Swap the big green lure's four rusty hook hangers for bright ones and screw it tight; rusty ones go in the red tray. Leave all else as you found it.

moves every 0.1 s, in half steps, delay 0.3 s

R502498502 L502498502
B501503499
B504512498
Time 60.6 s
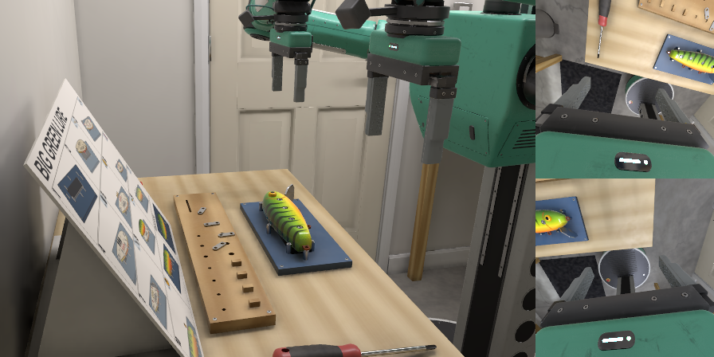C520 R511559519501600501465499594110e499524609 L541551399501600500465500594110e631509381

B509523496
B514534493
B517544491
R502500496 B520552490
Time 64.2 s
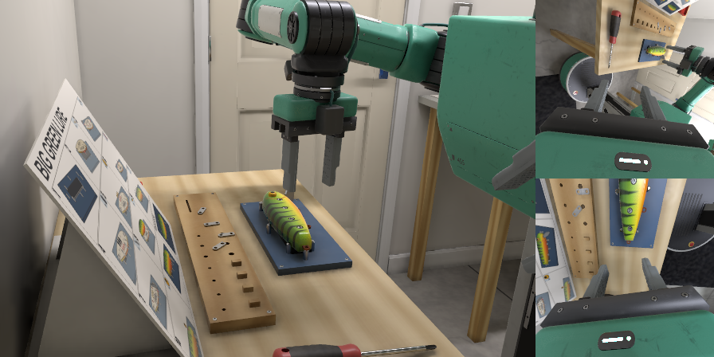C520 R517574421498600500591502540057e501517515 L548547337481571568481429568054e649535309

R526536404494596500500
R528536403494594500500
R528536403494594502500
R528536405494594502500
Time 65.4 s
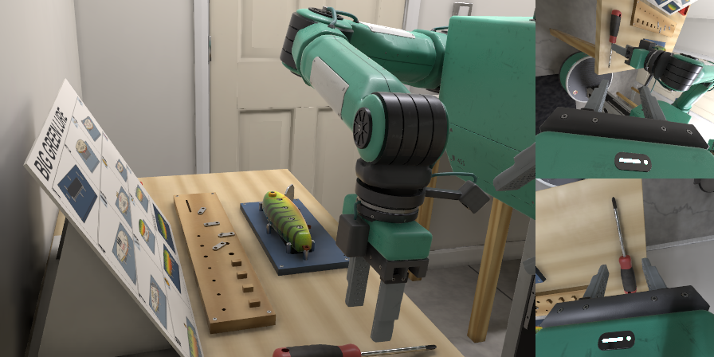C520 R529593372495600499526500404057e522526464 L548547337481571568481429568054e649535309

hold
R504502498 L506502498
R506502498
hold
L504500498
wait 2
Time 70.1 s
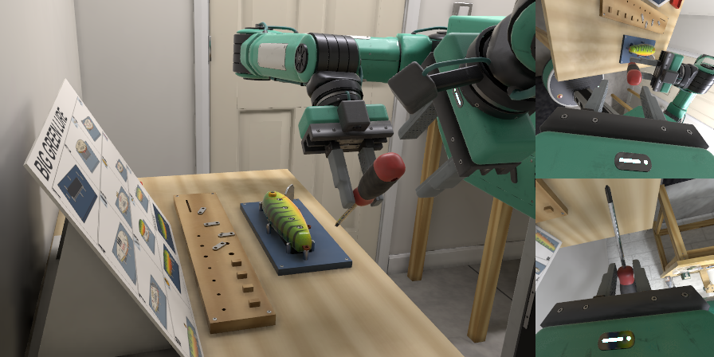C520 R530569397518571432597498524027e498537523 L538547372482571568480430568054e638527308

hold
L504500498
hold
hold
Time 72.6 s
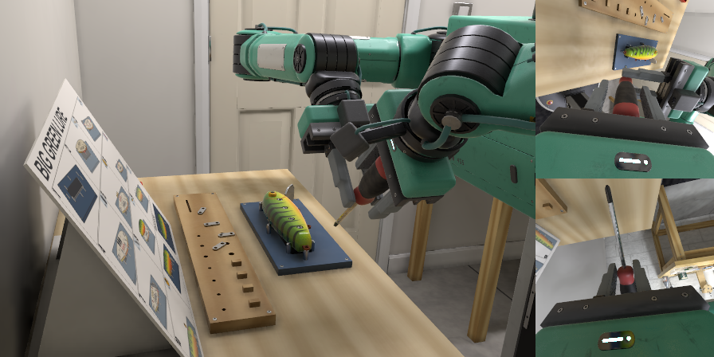C520 R531568397519571432596499526027e498537523 L532563394482571568480429568054e624523308

L504500498500500500490
L504500498500500500490
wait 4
R502500500500500500540
R502500500500500500540
R502500500500500500533
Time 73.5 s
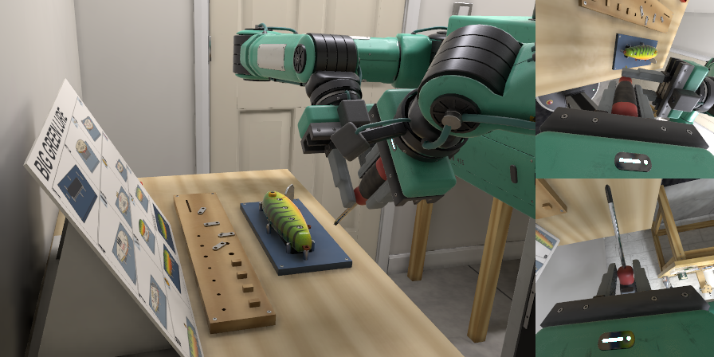C520 R531568397519571432596499527027e498537523 L532563394482571568480429568029e624523308

hold
hold
hold
R502492506
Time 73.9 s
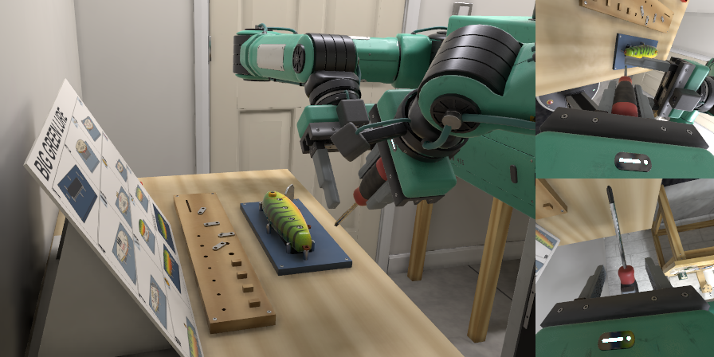C520 R530568397519571432596499527070e498537523 L532563394482571568480430568029e624523308

R499480518
R493464539 L502500500
R485450561
R479452582
R476468596
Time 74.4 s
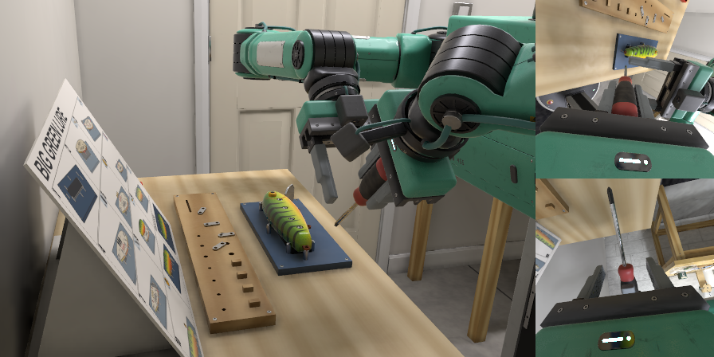C520 R530566399519571432596499526070e498536525 L532563394482571568480430568029e624523308

R474484600
R472494603500496502500e523520612 L504500498
R470502601499486510500e529524608 L502498504498508502500
R468508599498472520500e530532600 L501496514491522507500
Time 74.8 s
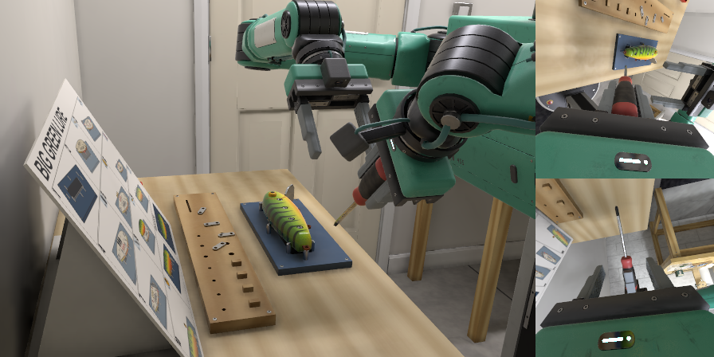C520 R525557416519571432596499526070e499534543 L532563394482571568480430568029e624523309

R464520597497456532500e533536588 L496492526483540513500
R462530595494440547500 L491488541474560520500e396450529
R459534592492430555500 L488484551468574523500
R459536588493426557500 L486480553466578523500
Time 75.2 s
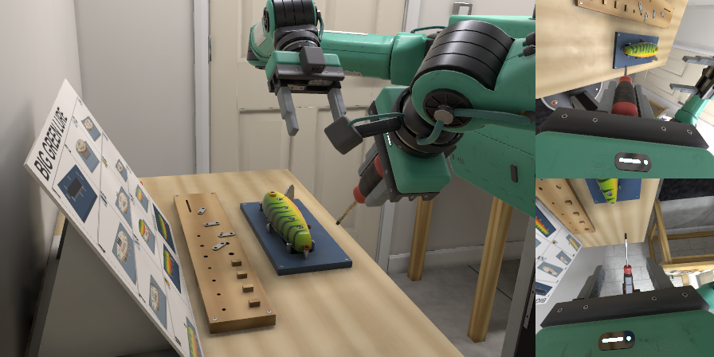C520 R520556436520571432594505533070e505538565 L532562395484572568484430570029e621522309

R461540586493426557500 L488484551466580525500e379446560
R461538584493426557500 L486482549466578525500e389444567
R461536584493424559500 L486480549466578525500e394446577
R459536584493424559500 L484480547466578525500e402450582
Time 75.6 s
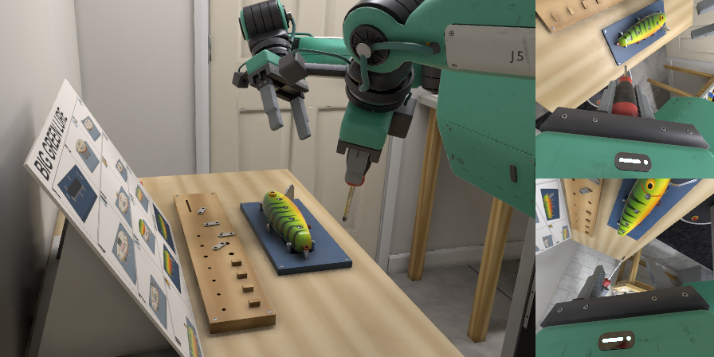C520 R511562457524575439563536569070e513544580 L530560405502583555530447579029e600511316

R457536584493426557500 L482482546466580525500e411456584
R459536584493428557500 L480482546470580525500e420466581
R466528569494438549500 L481486542478582520500e434480570
R476520548497454534500 L485492533485586515500e444496555
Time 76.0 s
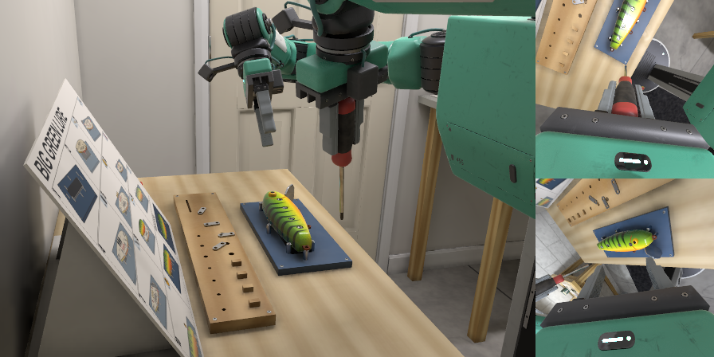C520 R502570476522582447498555584070e521549590 L526556416511596527579475555029e580499331

R486512525500472520500 L486498523493588509500e451514538
R497504506501488510500 L488504519496590504500e454524530
L490504519500590502500e458528526
L492504521500590502500e460530525
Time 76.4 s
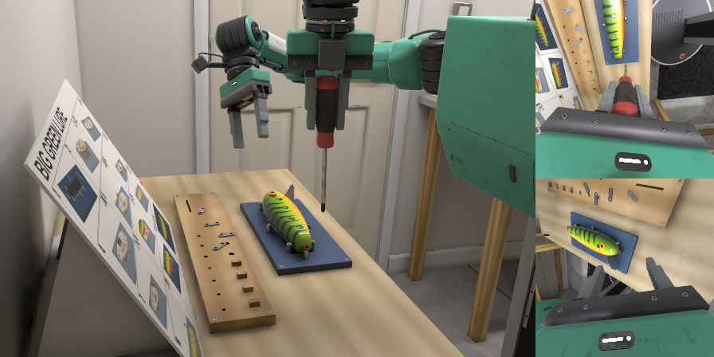C520 R493577493516586451440547565070e528550599 L521552426504600503600496500029e568494344

R502498500 L492506519500590502500e462530525
L492508519500590500500e462534523
L493514515500590500500e464536521
L495524508500588500500e469538517
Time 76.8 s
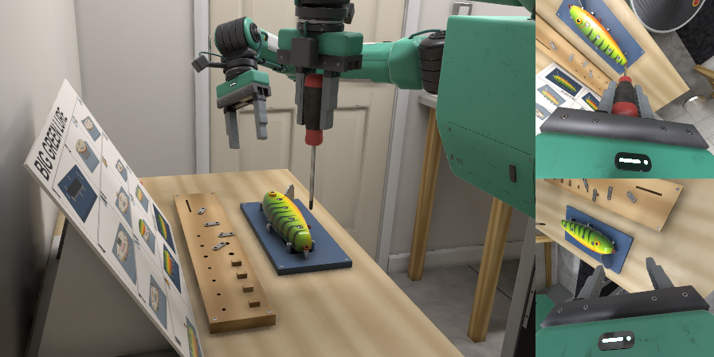C520 R492578495514587453432543559070e529550599 L518553431501600500572499431029e562499347

L498526504502574500500e475536512
L502524502502554500500e481530508
L504516500500532502500
hold
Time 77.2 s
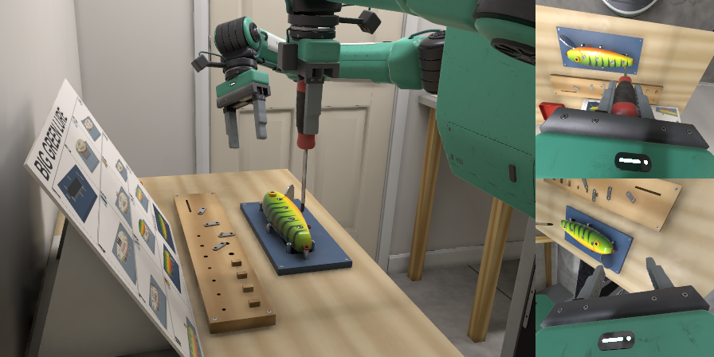C520 R492578495514587453432543559070e529550599 L516556435501600499513499401029e556506350

L504500500500502500500
hold
hold
L504510500
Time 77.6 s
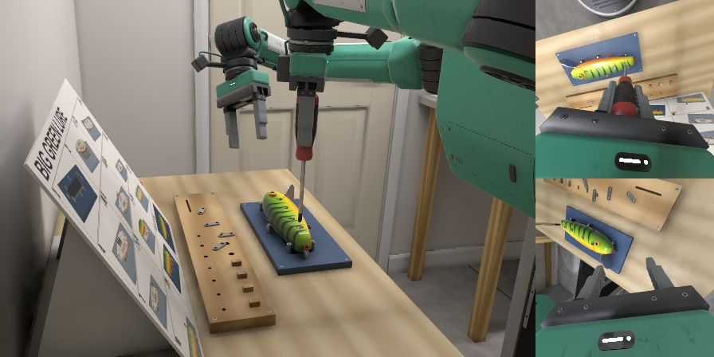C520 R492578495514587453432543559070e529550599 L515560435500600500487500401029e555509349

L504520504
L504520502
L502514500500492500500
L502506498500454500500
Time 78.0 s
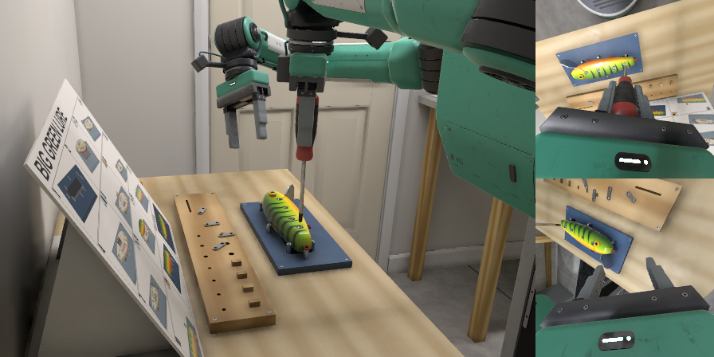C520 R492578495514587453432543559070e529550599 L516561435501600500487500401029e555510349

L502506498500412500500e495484514
L500506498500390500500
L500504498500386500500e499476516
L502504496500386500500
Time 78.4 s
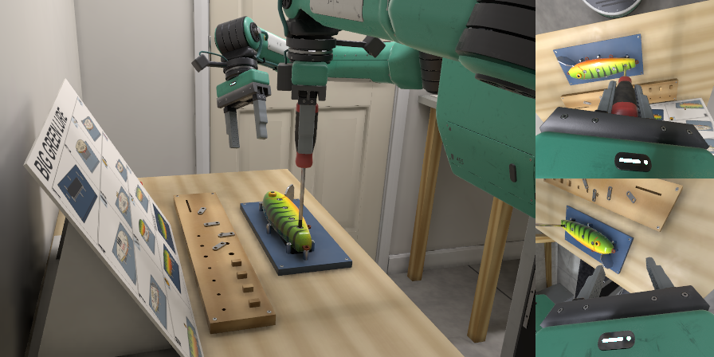C520 R492578495514587453432543559070e529550599 L516563436501600500501500400029e554510350

L502504496500386500500e499476516
L502504496500386500500
L502504496500386500500e499472518
L502504496500384500500
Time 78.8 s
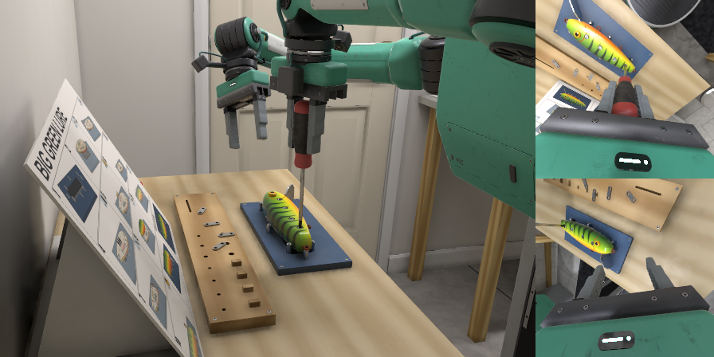C520 R492578495514587453432543559070e529550599 L515563436501600500567499426029e556504351

L504504496500386500500e502470522
L504504496500386500500
L503504494500386500500e502468524
L503504494500386500500
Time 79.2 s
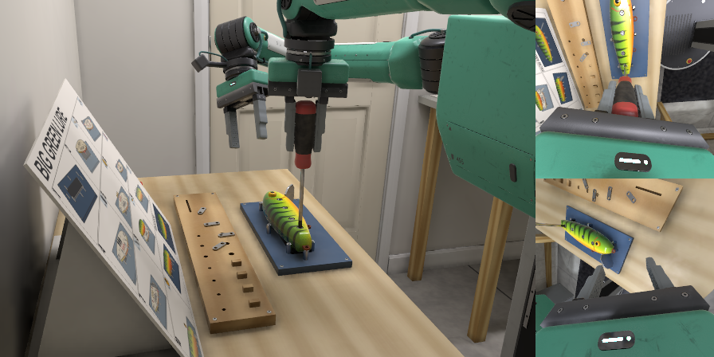C520 R492578495514587453432543559070e529550599 L515563435501600500599499512029e559498352

L506504496498386500500e502466530
L506504496498386498500
L506504498498386498500e503462538
L508504497498386498500
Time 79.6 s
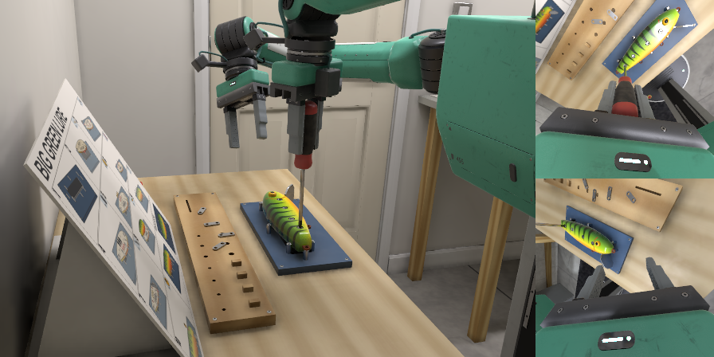C520 R492578495514587453432543559070e529550599 L515563435501600501565499576029e562490354

L508504497498386500500e503460542
L508504497498386498500e504460546
L506504498500386498500e504460550
L506504500500386498500
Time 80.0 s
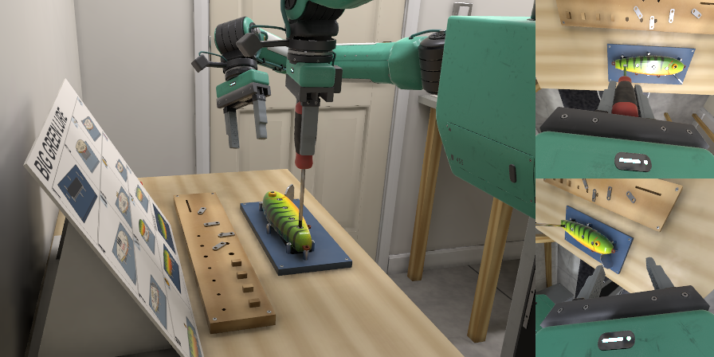C520 R492578495514587453432543559070e529550599 L515563434501600500486500599029e566481358

L506502500498394498500
L506496500498432498500e490494525
L506488498500482498500
L503488494500546500500
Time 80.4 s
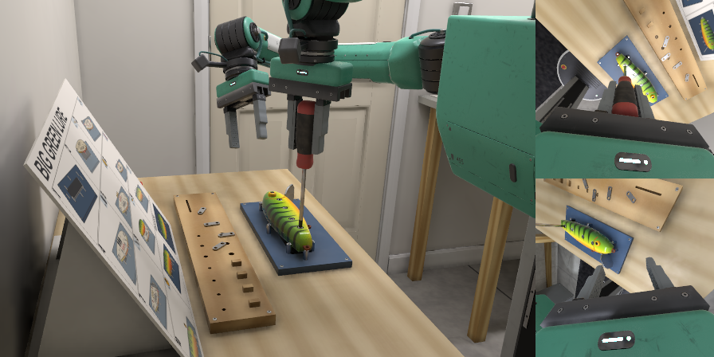C520 R492578495514587453432543559070e529550599 L516563435500600501411500545029e571471366

L502494496500594500500
L502500496500614500500
L500500498500618500500e464554477
L500500498500618500500
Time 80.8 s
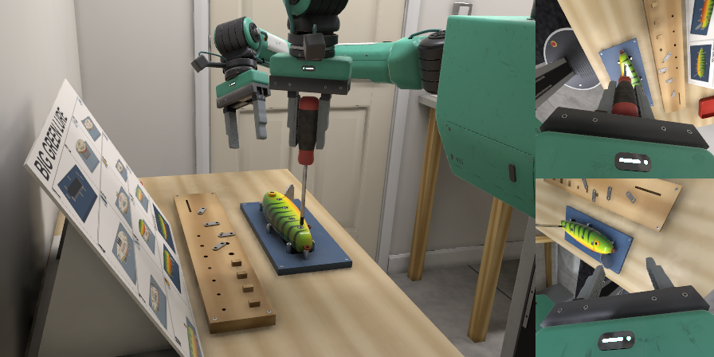C520 R492578495514587453432543559070e529550599 L516562435501600500405501532029e571471365

L502500500500618500500e467550489
L502500498500618500500
L500500498500620500500e469546492
L500500500500618500500
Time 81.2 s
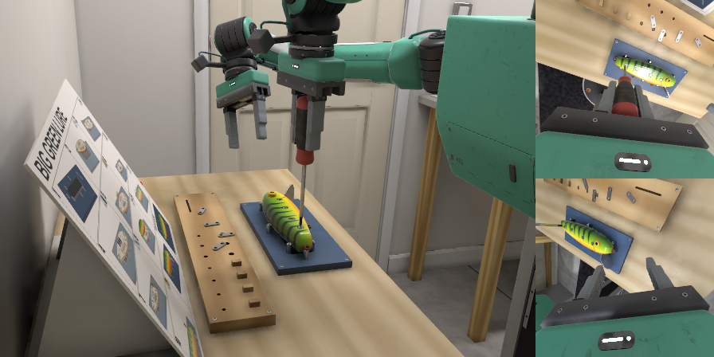C520 R492578495514587453432543559070e529550599 L516562434501600500464501593029e566482357

L500500502500618500500e470542500
L502500502500618500500
L502500500500618500500e474540502
L502500500500618500500
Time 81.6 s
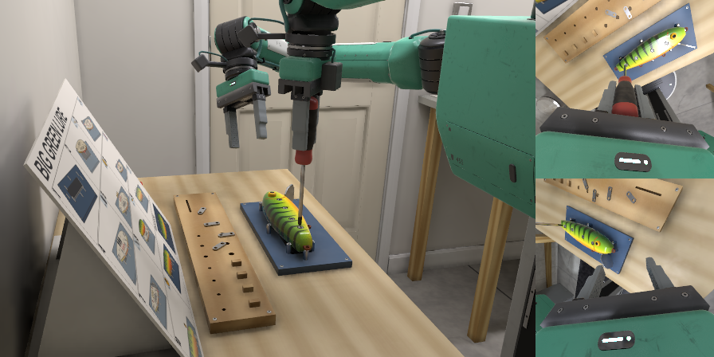C520 R492578495514587453432543559070e529550599 L515562434501600500540500592029e562491353

L502498502500618500500e474538506
L504500502500618500500
L504500502500618500500e478534506
L506500500502618500500
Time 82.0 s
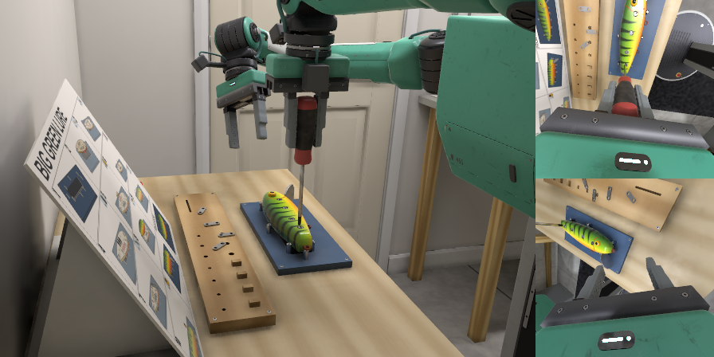C520 R492578495514587453432543559070e529550599 L515562435501600500599499516029e558500351

L506500502502618500500e483526507
L506500500500618502500e487514511
L506500500500618502500
L506500500500620500500e481530510
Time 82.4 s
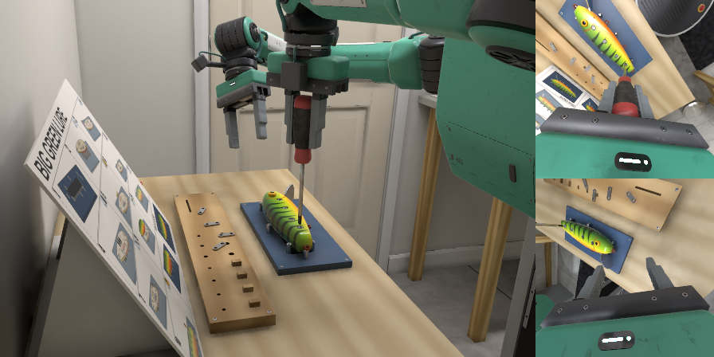C520 R492578495514587453432543559070e529550599 L515562435502600500574499433029e556507350

L506500498500610500500
L504500498500570500500
L504500498
hold
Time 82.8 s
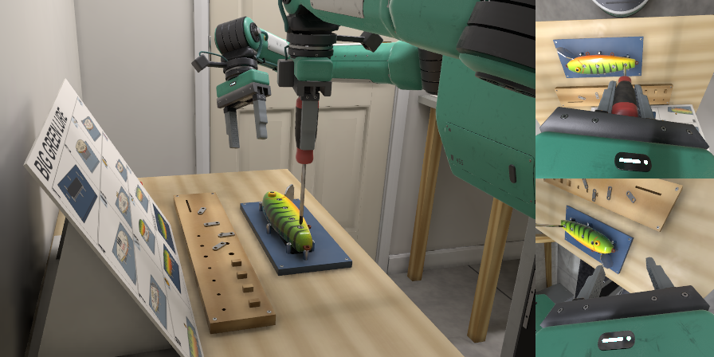C520 R492578495514587453432543559070e529550599 L516562436501600500495500400029e554511350

hold
hold
L502504498
L502508496502502500500
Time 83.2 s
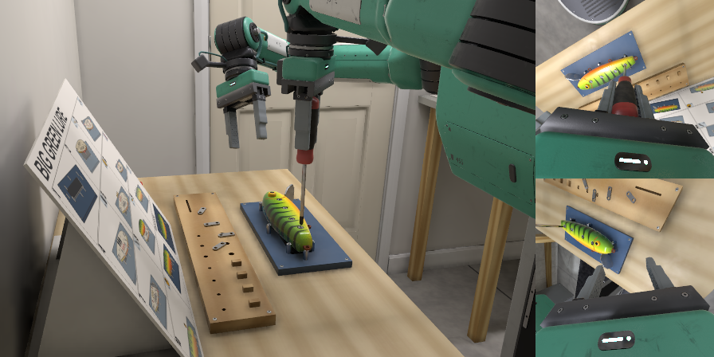C520 R492578495514587453432543559070e529550599 L516562436501600499465500406029e553513350

L502510496
L504508498500492500500e493498511
L504504500500450500500e495488512
L504504500500406500500
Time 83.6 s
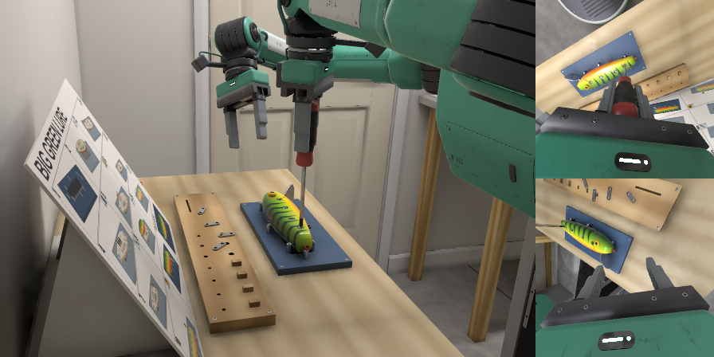C520 R492578495514587453432543559070e529550599 L516563435501600500464500407029e553514349

L504504498500386500500e497480514
L502504498500382500500
L502504498500380500500e497476516
L502504498500380500500
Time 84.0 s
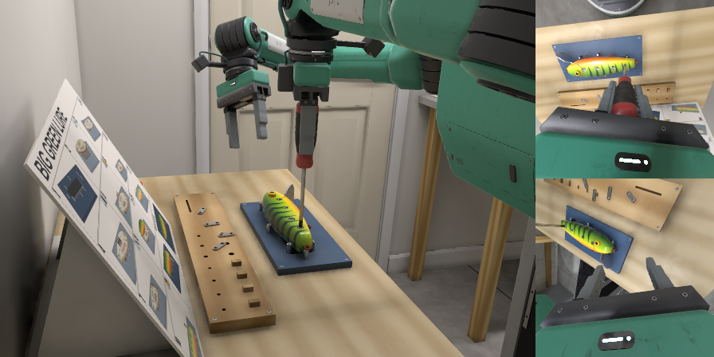C520 R492578495514587453432543559070e529550599 L516563435501600500510500401029e554512349

L502504498500382500500e499472518
L502504498500382500500
L504504498500380500500e500470520
L504504498500380500500
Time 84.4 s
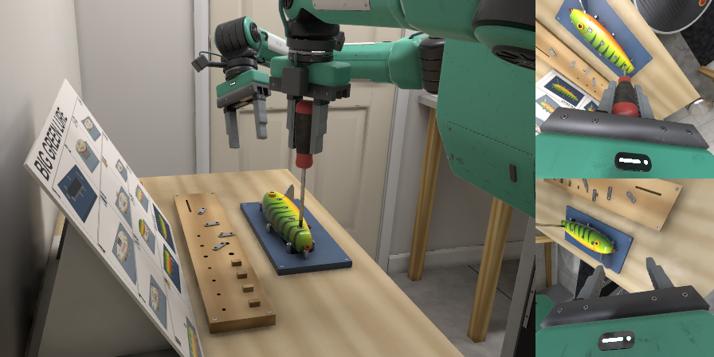C520 R492578495514587453432543559070e529550599 L516563435501600500577500437029e556505350

L504504498500380500500e500470522
L504504498500382500500
L504504498500382498500e502466526
L504504496500380498500
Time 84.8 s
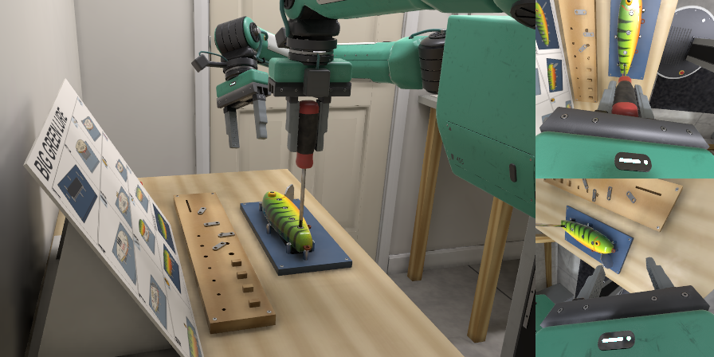C520 R492578495514587453432543559070e529550599 L516563435500600500595500532029e559498351

L504504498500382500500e503464532
L504504498498382500500
L504504498498382500500e501462538
L504504498500380498500
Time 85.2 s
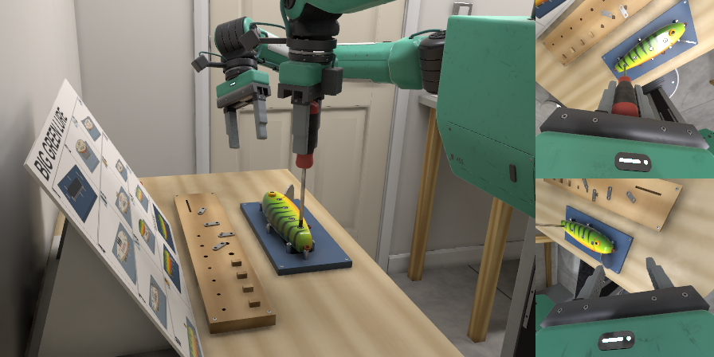C520 R492578495514587453432543559070e529550599 L516563435501600500535499594029e562490354

L504504498500380500500e505460542
L506504498500382500500
L506504498498382500500e506460552
L504502498498390498500
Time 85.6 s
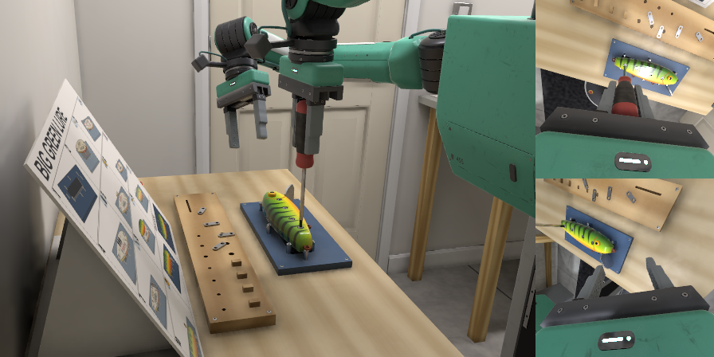C520 R492578495514587453432543559070e529550599 L516563435501600500449500586029e566481359

L504496498500430498500e499476540
L504488498500482498500
L504488498500546500500
L504494498500594500500e466544479
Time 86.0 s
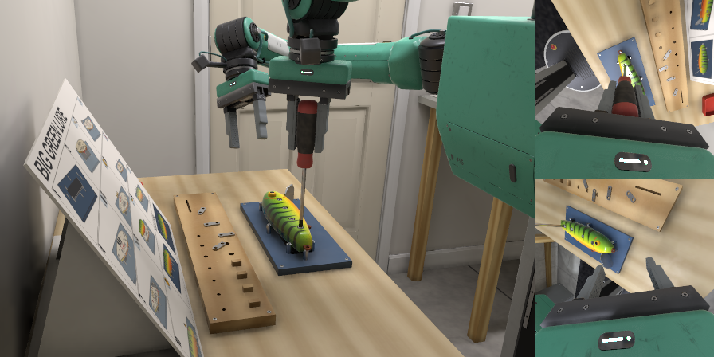C520 R492578495514587453432543559070e529550599 L516563435501600500402501522029e571471366

L504500496500614500500
L502500498500618500500e464552477
L502500498500618500500
L502500500500618500500e467550485
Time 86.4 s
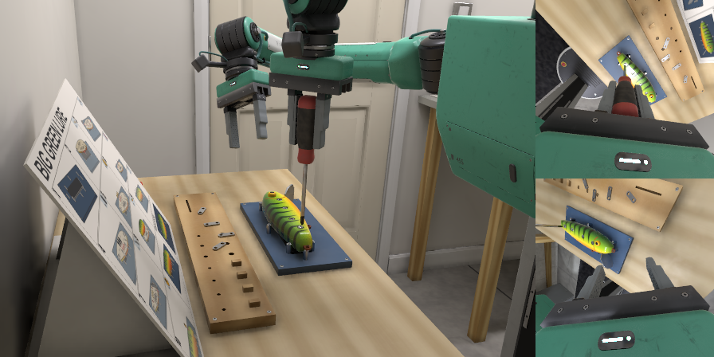C520 R492578495514587453432543559070e529550599 L516561435501600500414501551029e570473364

L502500498500620500500
L502500498500618500500e469546491
L502500498500618500500
L502500500500618500500e472544496
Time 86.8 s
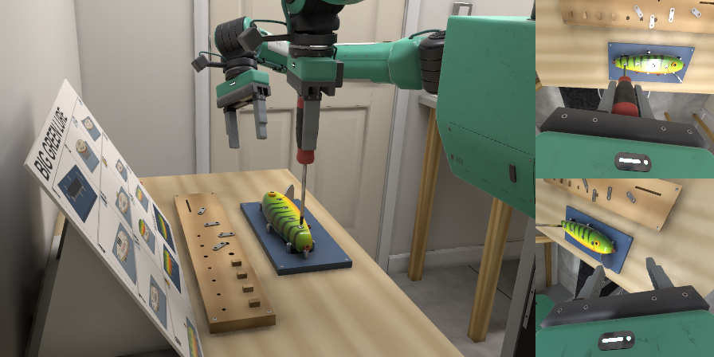C520 R492578495514587453432543559070e529550599 L516561435501600500497500600029e565483357

L502500500500618500500
L502500500500618500500e476540498
L504500498502620500500
L504500500500618500500e476538502
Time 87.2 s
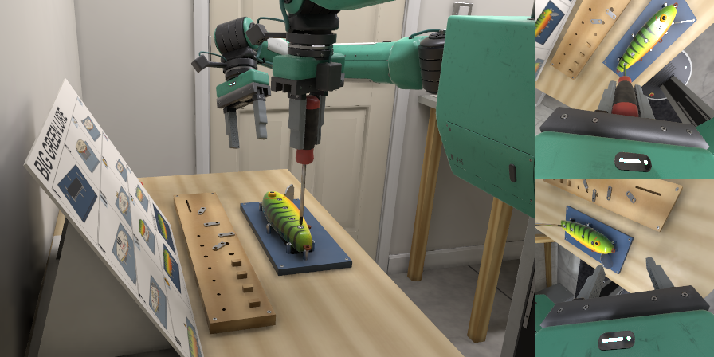C520 R492578495514587453432543559070e529550599 L515561435501600500575499566029e561492353

L504500500500618502500
L502500500500618502500e478534506
L504500500500618500500
L504500500500618500500e479532510
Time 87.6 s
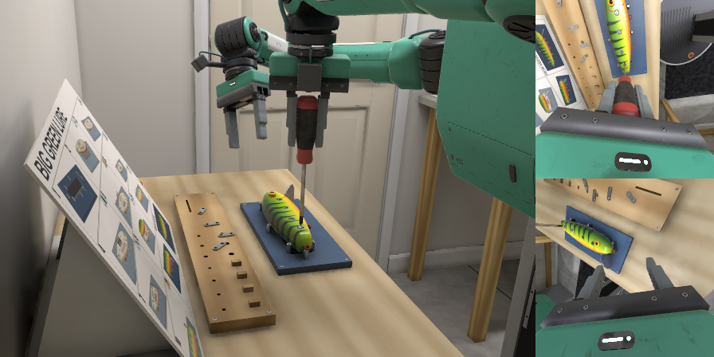C520 R492578495514587453432543559070e529550599 L515561435501600500598499483029e558500351

L504500500500620500500
L504500500500618500500e479534510
L504500500500618500500
L504500500500610500500e483528509
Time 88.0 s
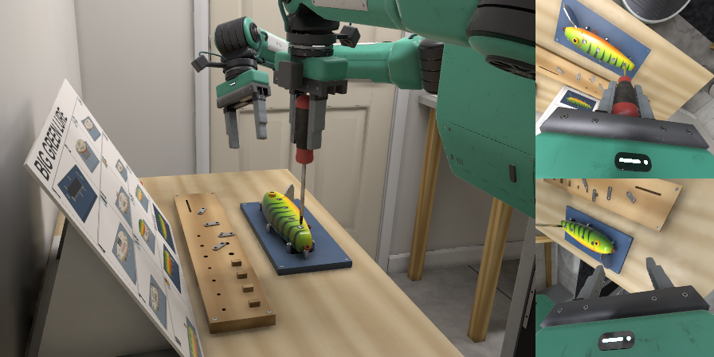C520 R492578495514587453432543559070e529550599 L516561435501600500549499413029e556507350

L504500498500570500500
L504500498500526500500
hold
hold
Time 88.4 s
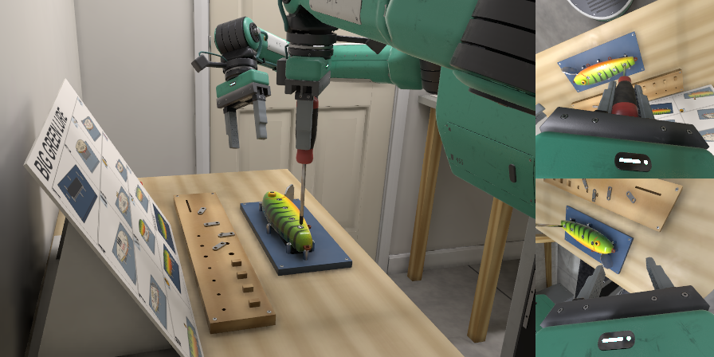C520 R492578495514587453432543559070e529550599 L516561435501600499469500405029e554513349

L502504498
L502508498
L502510498
L504508500502492500500
L504506498500452500500e495494508
